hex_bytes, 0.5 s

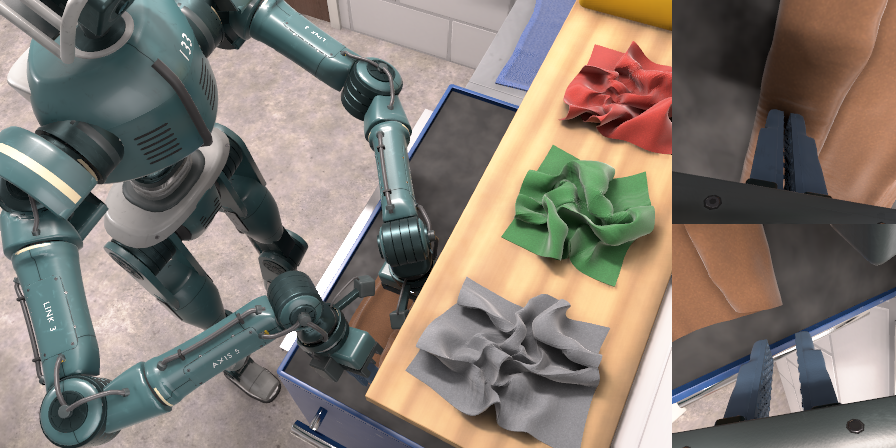R -58 940 280, 40 88 -24, 77 -47 -44, 19. L 36 999 409, 16 98 -9, -85 19 49, 4. Base. Camera 1417, -10 86 50, 99 12 0

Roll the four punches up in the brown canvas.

800800800800800800D2D7F88757E97787F180DEFD800800800
